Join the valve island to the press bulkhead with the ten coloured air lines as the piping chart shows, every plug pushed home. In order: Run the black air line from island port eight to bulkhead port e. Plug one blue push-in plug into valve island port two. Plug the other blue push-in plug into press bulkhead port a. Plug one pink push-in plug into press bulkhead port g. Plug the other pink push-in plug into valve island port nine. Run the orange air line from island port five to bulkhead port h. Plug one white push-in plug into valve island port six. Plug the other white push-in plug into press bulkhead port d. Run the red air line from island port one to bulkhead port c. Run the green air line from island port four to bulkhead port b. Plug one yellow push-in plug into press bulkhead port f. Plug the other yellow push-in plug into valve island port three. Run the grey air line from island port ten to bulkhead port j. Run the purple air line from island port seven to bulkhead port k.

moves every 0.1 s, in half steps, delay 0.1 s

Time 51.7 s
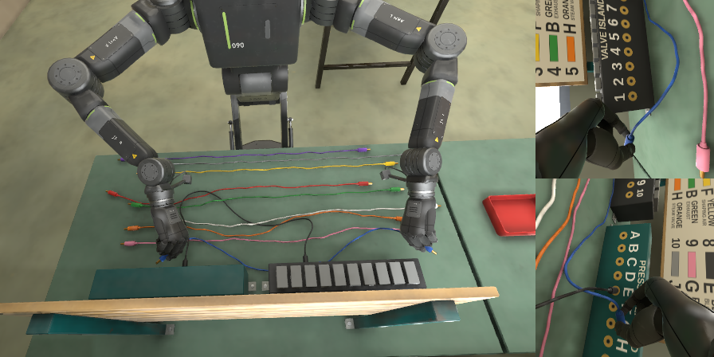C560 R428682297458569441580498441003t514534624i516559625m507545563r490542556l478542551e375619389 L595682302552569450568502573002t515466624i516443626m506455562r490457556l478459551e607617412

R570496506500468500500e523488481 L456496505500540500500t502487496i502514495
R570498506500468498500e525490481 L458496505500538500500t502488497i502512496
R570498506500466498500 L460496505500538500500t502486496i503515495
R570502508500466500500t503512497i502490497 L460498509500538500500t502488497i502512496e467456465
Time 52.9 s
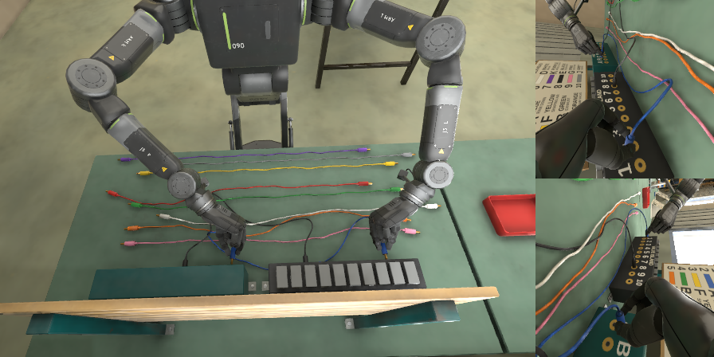C560 R471685299503569428600498502003t514535624i516559625m507545563r490542556l478542551e395610376 L570685302502569428600502505003t515467625i516443626m506455562r490457556l478459551e596604398

R498510500 L498508498500502500500e494516494
L498500500e498510498
Le498504498
hold
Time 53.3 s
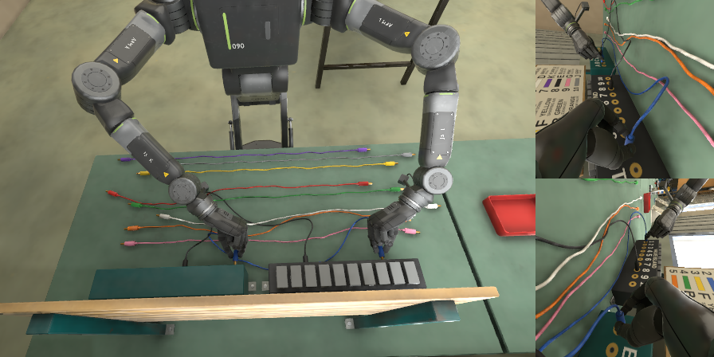C560 R471687299505570428600498505003t514535624i516559625m507545563r490542556l478542551e396611375 L569688302499569428600502501003t515467625i516443626m506455562r490457556l478459551e595607397

hold
hold
L498496502
hold
hold
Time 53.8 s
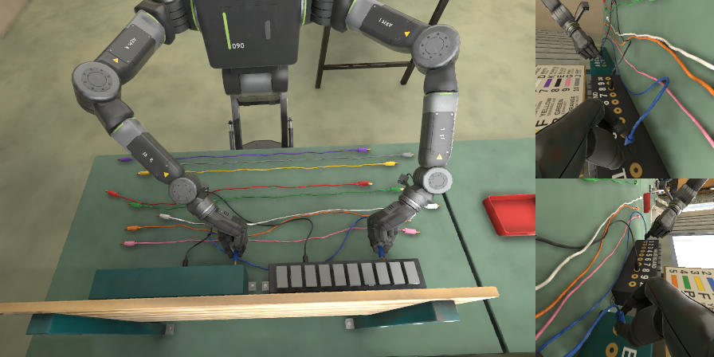C560 R471687299505570428600498505003t514535624i516559625m507545563r490542556l478542551e396611375 L569688302500569428600502501003t515467625i516443626m506455562r490457556l478459551e594607397

hold
hold
hold
hold
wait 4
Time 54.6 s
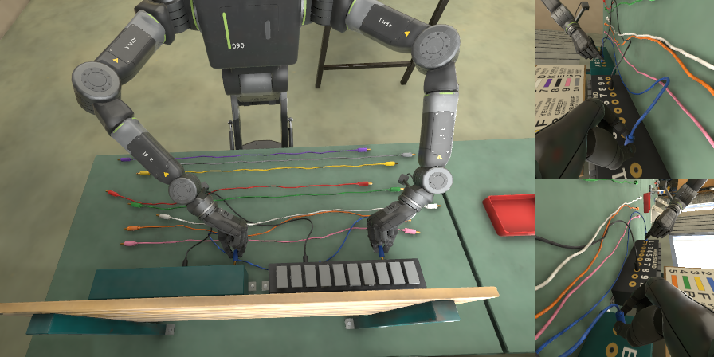C560 R471687299505570428600498505003t515535624i516559625m507545563r490542556l478542551e396611375 L569688302500569428600502501003t515467625i516443626m506455562r490457556l478459551e595607397

hold
hold
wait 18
L498498502
R496504502500500502500 L498502500
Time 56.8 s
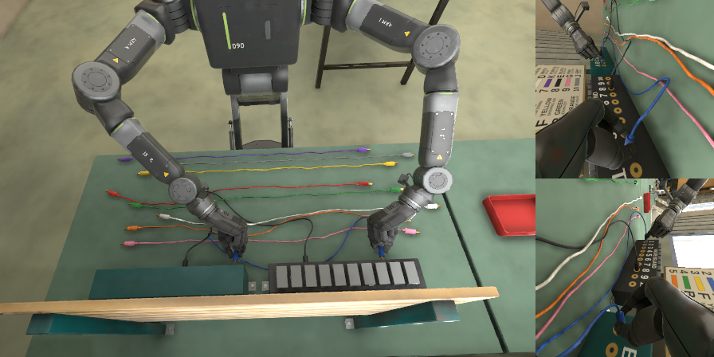C560 R471687299505570428600498505003t515535624i516559625m507545563r490542556l478542551e396611375 L569688302500569428600502501003t515467625i516443626m506455562r490457556l478459551e595607397

R492510500 L496506500500502500500
R492510496 L496506496e496520498
R492506494 L496502494
R496500494 L498500494
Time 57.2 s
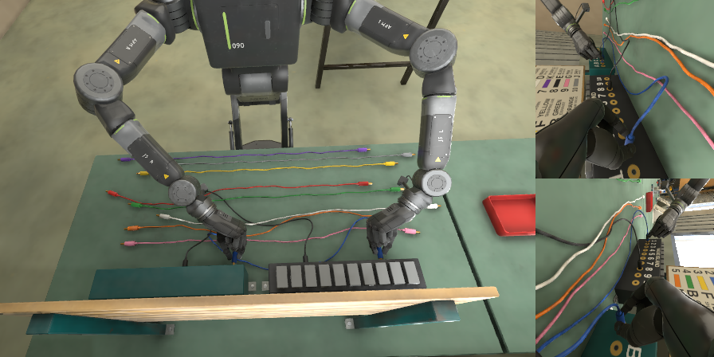C560 R470689298504570428600498505003t515535624i516559625m507545563r490542556l478542551e397612375 L569689300499569428600502501003t515467625i516443626m506455562r490457556l478459551e594610396

R498500494 L496498494
hold
hold
Rt501513495i502489496 Lt500487496
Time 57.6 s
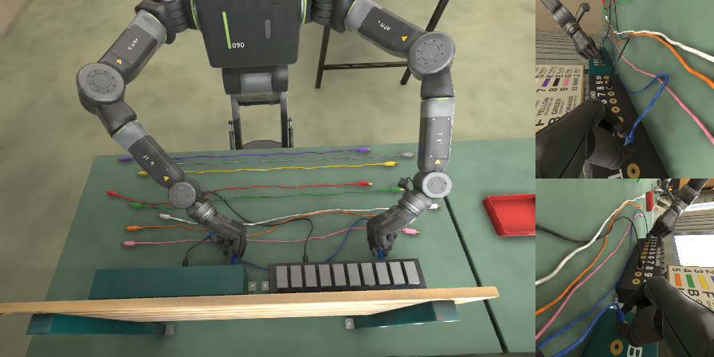C560 R470689297504570428600499505003t515535624i516559625m507545563r490542556l478542551e398612375 L569689300499569428600502501003t516466625i516443626m506455562r490457556l478459551e593611395

Rt501515494i502486495 L498498500
Rt502517494i503484494
R498498498t503521492i504481492 Le502508502
R498498496t503523491i504479491 L498496496t500485495i502514495
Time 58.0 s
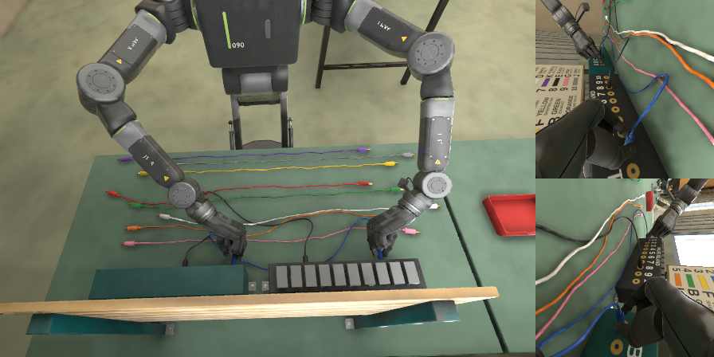C560 R470689297504570428600499505002t515535624i516558625m507545563r490542556l478542551e398612375 L569689299499569428600502501003t515466625i516443626m506455562r490457556l478459551e593611395

R498498494 L500498496t501482494i503516494
Ri500479490 L498498496t500485495i502514495
Ri498478490 Lt500483494i503516494
Lt500480493i503519493
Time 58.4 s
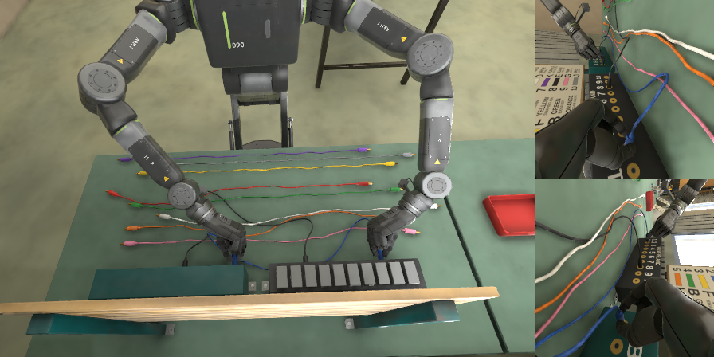C560 R470689297505570428600498505000t513536623i519558625m507545563r490542556l478542551e399611374 L569689299499569428600502500002t516466624i516443626m506455562r490457556l478459551e593612395

Rt506522491i501479490 Lt501478491i504521491
Lt501476490i504523489
Rt507521491i496479490 Lt502475490i505525489
Rt510513496i492486494m500500499r499501499 Lt501476490
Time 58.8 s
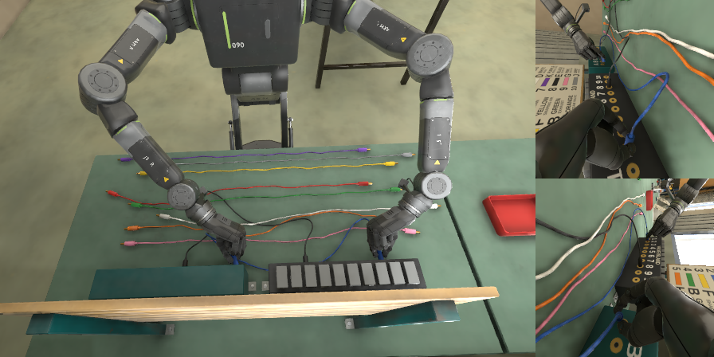C560 R470689296504570428600499505000t511540622i528554624m507545563r490542556l478542551e399611374 L569690299499570428600502501001t516465624i517443626m506455562r490457556l478459551e593612395

Rt511505499i490492497
Rt512508498i494489496
R494496496498500500500t513514495i498487494
Rt507518493i501486494
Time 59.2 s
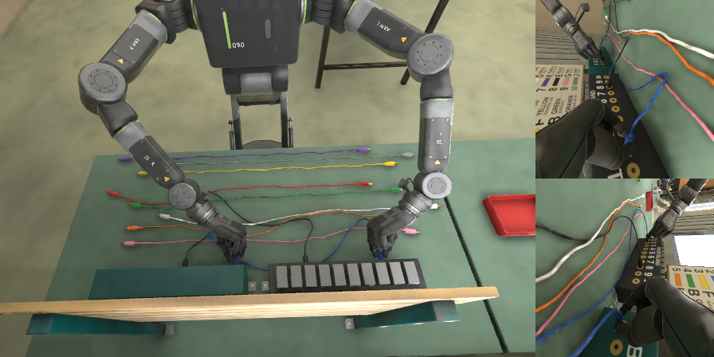C560 R470689296505569428600499505001t519535624i517558625m507545562r490543556l478542551e399611374 L569690299499569428600502501001t515465624i516443626m506455562r490457556l478459551e593612395

Rt502514495i501490496
R500498502t494511496i501490497
Rt494508497i501492497
Rt494492503i499507503m499499506r500498505l501498504
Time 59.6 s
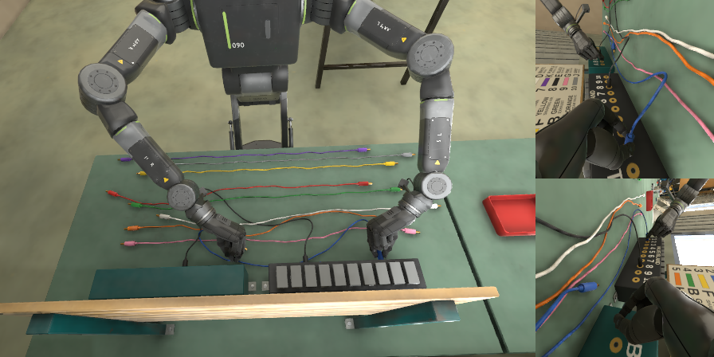C560 R470689296505569428600499505000t520543622i517553623m507545562r490543556l478542551e399612374 L569690299499570428600502500001t515465624i516443626m506455562r490457556l478459551e593612395

Rt495497502i499502502m499498512r501497511l501497509
Rt496498502
Rt498502501i500497501
Rt499503500i500496500 L498498502
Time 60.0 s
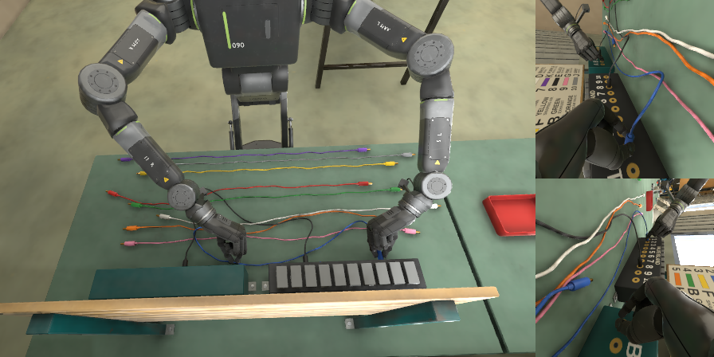C560 R470689296505569428600499505000t515539624i516555625m506543573r490540566l479539559e399612374 L569690299499569428600502500001t515465624i516443626m506455562r490457556l478459551e593612395

Rt500503499i501496499
Rt501511496i502488495m500500498r499500498l500501498
Rt502518493i503482492m500500497r500500497l501500497
Rt502520492i503480491r500500497l501500497
Rt501510496i501490496m500500497r500500497l501501497 L498496500
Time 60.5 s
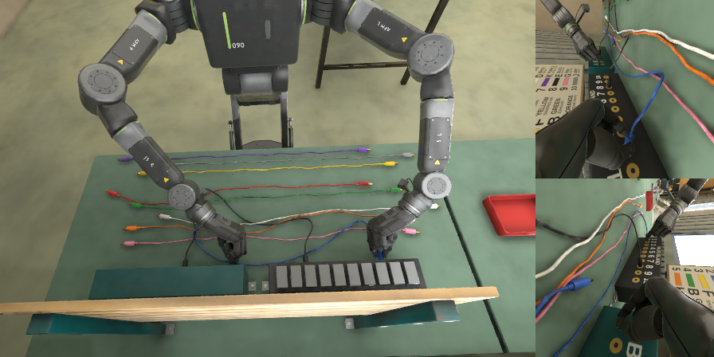C560 R470689296505569428600499505000t515542624i518552625m506543572r490540565l479539558e399612374 L569690299499569428600502501001t515465624i516443626m506455562r490457556l478459551e593612396

Rt500502499i497498499m500500497r500500497l501500497
Rt500501499m500500497r500500497l500500498 L498494496
Rm500500497r500501497l500501498 L500496492e494512496
Ri500497499m500501498r499501499l499501499 L500496488e492516494
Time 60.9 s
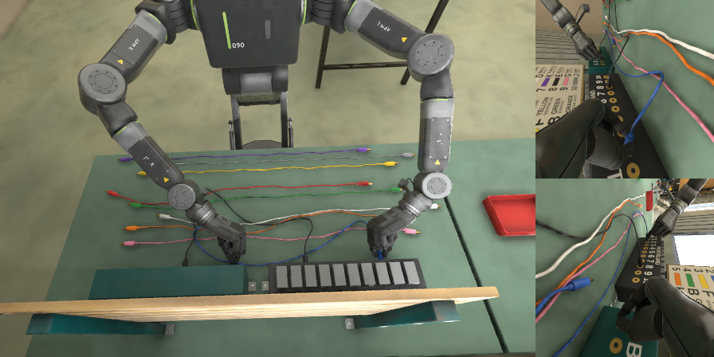C560 R470689296505569428600499505000t514542624i517553625m506543569r490540561l479539555e399612374 L569689299499569428600502501001t515465624i516443626m506455562r490457556l478459551e593612395

Rm500501500l500501500 L501496484e490518492
Rl500500501 L500496486
hold
hold
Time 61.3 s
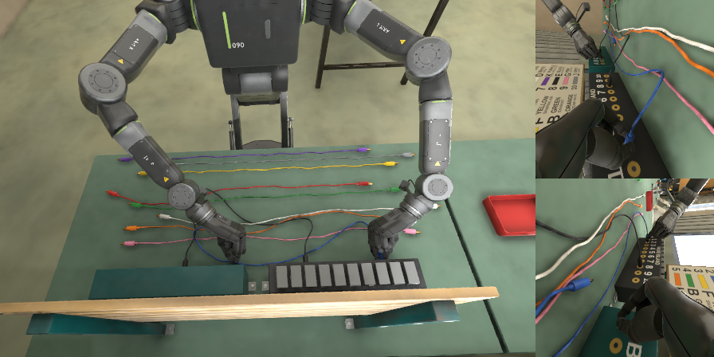C560 R470689296505569428600499505000t514541624i517553625m506544567r490541560l479541554e399612374 L569689298498570428600502500001t516465624i516443626m506455562r490457556l478459551e592614395

Lt500477491i505526488
hold
L498496492t499479492i504525489
L498498500t499481493i504522491
L498498506t499486495i502516494
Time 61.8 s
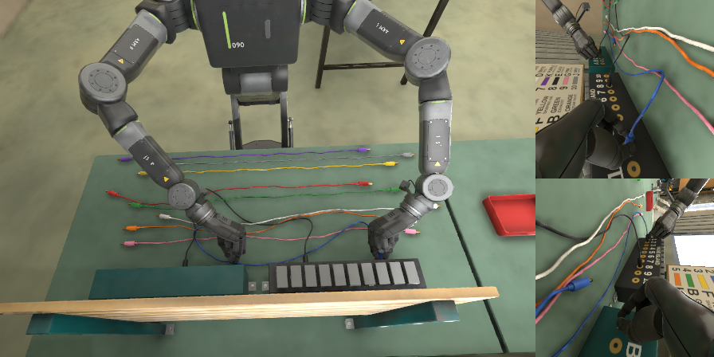C560 R470689296505569428600498505000t514541624i517553625m506544568r490541560l478541554e399612374 L569689298499570428600502500001t516465624i517443626m506455562r490457556l478459551e592614395

L496498508t500495498i500506498
Lt502500500i501499500
Lt502500500i500498500
Lt501501500
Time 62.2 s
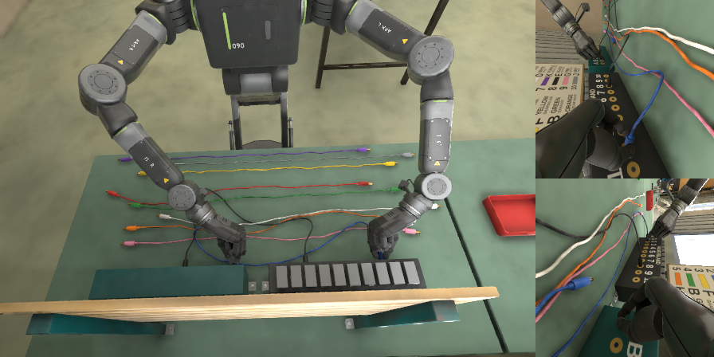C560 R470690295505569428600499505000t514541624i517553625m506544568r490541560l478541554e399612374 L569690298499569428600502501004t515467624i516442626m506455562r490457556l478459551e594614396

Lt501501500i500498500
Lt501504500i499494500m500500502r500501501l500501501
Lt501504500m500503504r500501502l501502503
Lt500503500i499497499m500502507r500502506l501502505
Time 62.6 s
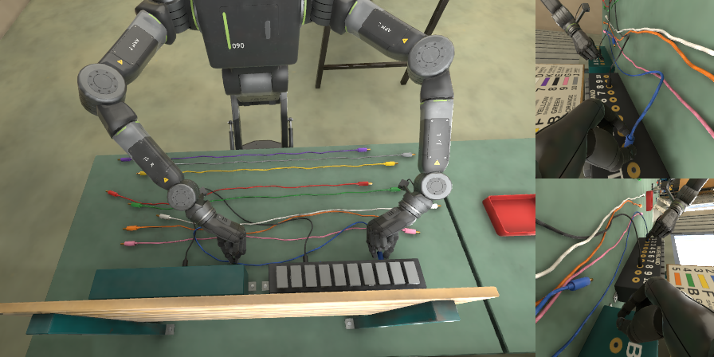C560 R470689295505569428600498505000t514541624i517553625m506544568r490541560l478541554e399612374 L569689298499569428600502501007t515469624i516439626m506455563r490457556l478459551e594614396

Lt499500500m500501504r500501504l501501503
L500498506t499498500m500500503l500500502
L501500524m500500502r500502503l500500502
L501500542t500497500i500502500m500500506r500501505l500500504
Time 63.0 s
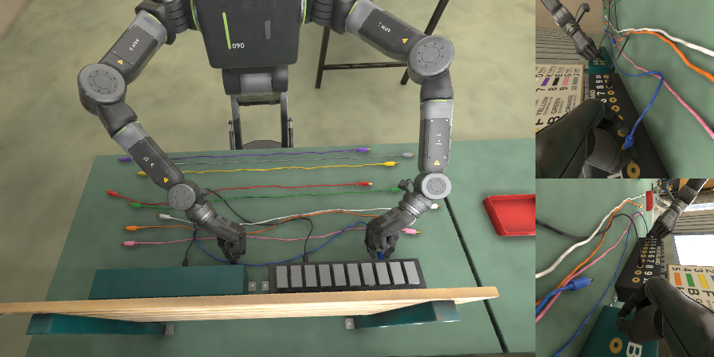C560 R470689295505569428600498505000t514541624i517553625m506544568r490541560l478541554e399612374 L569690299499569428600502500010t515471624i515436625m506457568r490459561l478461555e594614396

L499498534t500495500i500504500l501500504
Li500504500
L498498500t500495500i500505500
Lt500496500i500505500
